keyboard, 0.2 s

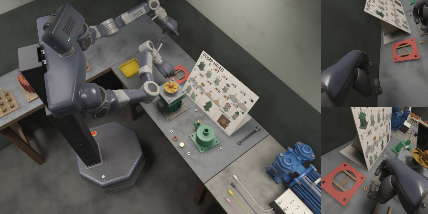R 16 1345 1055, 17 97 18, 74 -1 -67, 13, tips 17 27 107, 18 67 108, 6 43 74, -10 40 66, -22 39 60. L 24 1269 1290, 2 100 2, -89 1 46, 21, tips 16 -22 107, 17 -72 108, 6 -43 74, -10 -40 66, -22 -39 60. Base. Camera 1466, -3 86 52, 100 3 0

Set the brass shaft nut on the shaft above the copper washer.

R> a1 f47
